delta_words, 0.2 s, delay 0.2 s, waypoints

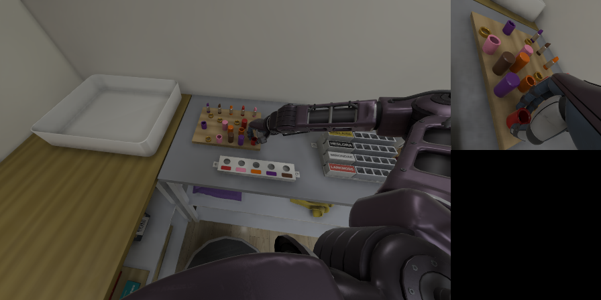R 111 485 398, 0 100 0, -53 0 85, 18, tips 13 22 105, 20 52 106, 5 53 105, -9 34 55, -18 32 49. Head -14 54. Camera 528, 0 81 58, 100 0 0

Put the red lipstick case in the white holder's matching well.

R left 7 up 26 near 5 tipaway 0 close 15t501510498i499494498m500497498r500500497l501500498
